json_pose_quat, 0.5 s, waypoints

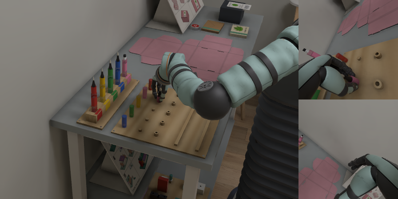R 419 -157 423, 0 0 -100, 100 0 0, 81, tips 13 -10 103, 18 89 104, 3 90 105. L 482 197 20, 0 0 -100, -82 58 0, 11, tips 13 -26 104, 20 -50 106, 5 -50 105. Base. Camera -19 1213 765, 39 -73 -56, -87 -50 5
{"right": {"position": [0.419, -0.157, 0.423], "rotation": [0.000, -0.707, -0.708, 0.000], "gripper": 0.081, "thumb": [0.013, -0.010, 0.103], "index": [0.018, 0.089, 0.104], "middle": [0.003, 0.090, 0.105]}, "left": {"position": [0.482, 0.197, 0.020], "rotation": [0.001, 0.459, -0.888, -0.001], "gripper": 0.011, "thumb": [0.013, -0.026, 0.104], "index": [0.020, -0.050, 0.106], "middle": [0.005, -0.050, 0.105]}, "base": [0.000, 0.000, 0.000]}

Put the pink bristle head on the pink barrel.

{"right": {"position": [0.420, -0.157, 0.423], "rotation": [0.001, -0.707, -0.707, 0.000]}, "left": {"position": [0.501, 0.187, 0.080], "rotation": [0.001, 0.556, -0.832, -0.001], "gripper": 0.000, "thumb": [0.013, -0.031, 0.103], "index": [0.020, -0.046, 0.104], "middle": [0.006, -0.048, 0.105]}}
